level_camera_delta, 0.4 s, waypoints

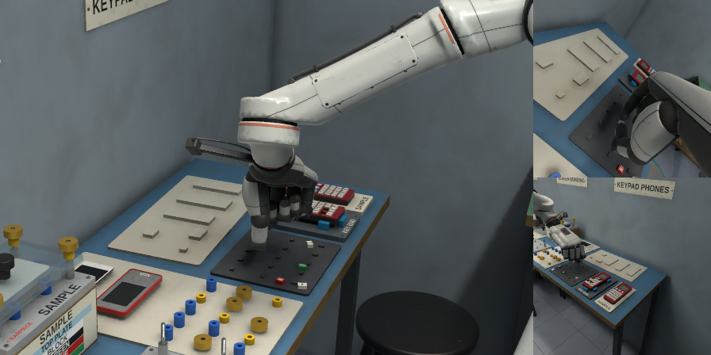R 23 665 1320, -1 100 -1, 18 1 98, 0, tips 24 51 154, 26 81 156, 9 61 97, -14 57 87, -30 57 78. Base. Camera 705, 2 38 92, 100 -5 0

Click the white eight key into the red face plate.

R519486527500448502500t500504498i501496498m500501496r500501496l500501497 B500500500
